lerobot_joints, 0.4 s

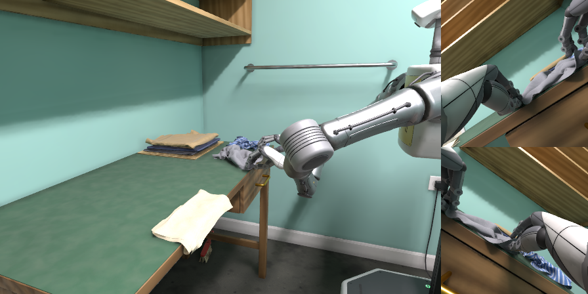R joints 38 43 -76 110 -49 -71 104, 635 -90 822, 81 9 -57, 57 6 82, 14, tips 18 50 135, 25 79 136, 7 82 135, -12 64 132. L joints 64 45 -108 111 -38 -89 125, 641 93 821, 82 -8 -57, -57 5 -82, 0, tips 17 -43 133, 26 -54 136, 6 -48 134, -11 -51 131. Torso joints 610. Base. Camera 335 1139 1171, 37 -90 -25, -93 -38 -1
{"right_j1.pos": 38.4, "right_j2.pos": 42.6, "right_j3.pos": -75.7, "right_j4.pos": 110.2, "right_j5.pos": -49.2, "right_j6.pos": -71.1, "right_j7.pos": 103.7, "right_grip.pos": 14, "right_thumb_x.pos": 18.4, "right_thumb_y.pos": 50.3, "right_thumb_z.pos": 134.8, "right_index_x.pos": 24.7, "right_index_y.pos": 79.3, "right_index_z.pos": 135.5, "right_middle_x.pos": 6.6, "right_middle_y.pos": 82.2, "right_middle_z.pos": 135.0, "right_ring_x.pos": -11.6, "right_ring_y.pos": 64.2, "right_ring_z.pos": 131.7, "left_j1.pos": 63.9, "left_j2.pos": 45.2, "left_j3.pos": -107.6, "left_j4.pos": 111.1, "left_j5.pos": -38.2, "left_j6.pos": -88.8, "left_j7.pos": 124.6, "left_grip.pos": 0, "left_thumb_x.pos": 17.4, "left_thumb_y.pos": -42.8, "left_thumb_z.pos": 133.1, "left_index_x.pos": 25.9, "left_index_y.pos": -53.8, "left_index_z.pos": 135.6, "left_middle_x.pos": 6.0, "left_middle_y.pos": -48.1, "left_middle_z.pos": 133.9, "left_ring_x.pos": -11.2, "left_ring_y.pos": -50.9, "left_ring_z.pos": 131.5, "t1.pos": 609.6, "forward.pos": 0.0, "left.pos": 0.0, "turn_left.pos": 0.0}

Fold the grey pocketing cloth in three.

{"right_j1.pos": 38.4, "right_j2.pos": 42.6, "right_j3.pos": -75.8, "right_j4.pos": 110.2, "right_j5.pos": -49.2, "right_j6.pos": -71.1, "right_j7.pos": 103.7, "right_grip.pos": 7, "right_thumb_x.pos": 18.4, "right_thumb_y.pos": 49.9, "right_thumb_z.pos": 135.0, "right_index_x.pos": 24.9, "right_index_y.pos": 71.6, "right_index_z.pos": 135.4, "right_middle_x.pos": 6.6, "right_middle_y.pos": 74.4, "right_middle_z.pos": 135.1, "right_ring_x.pos": -11.6, "right_ring_y.pos": 54.2, "right_ring_z.pos": 130.9, "left_j1.pos": 63.9, "left_j2.pos": 45.2, "left_j3.pos": -107.6, "left_j4.pos": 111.1, "left_j5.pos": -38.2, "left_j6.pos": -88.8, "left_j7.pos": 124.6, "left_grip.pos": 0, "left_thumb_x.pos": 22.4, "left_thumb_y.pos": -81.8, "left_thumb_z.pos": 111.1, "left_index_x.pos": 17.1, "left_index_y.pos": -27.5, "left_index_z.pos": 121.6, "left_middle_x.pos": 5.0, "left_middle_y.pos": -38.3, "left_middle_z.pos": 127.6, "left_ring_x.pos": -11.1, "left_ring_y.pos": -51.0, "left_ring_z.pos": 131.8, "t1.pos": 609.6, "forward.pos": 0.0, "left.pos": 0.0, "turn_left.pos": 0.0}
